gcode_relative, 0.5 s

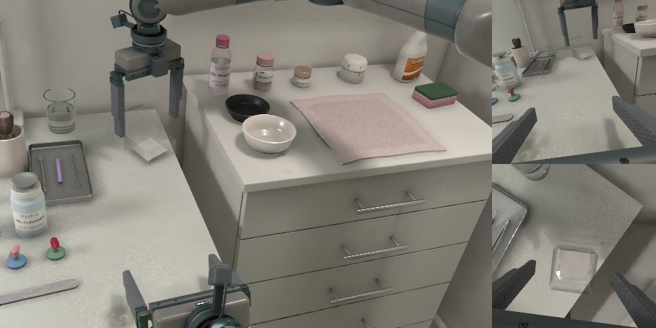R 506 -753 76, 0 0 -100, -91 -41 0, 128. L 551 -345 44, 4 -94 -34, -100 -4 0, 128. Camera 723 266 701, -34 -75 -57, -94 34 11

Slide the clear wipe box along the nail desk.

T1 G91 G1 X0.1 Y0.1 Z-35.8 A-0.4 B-0.1 C0.5 S110.0
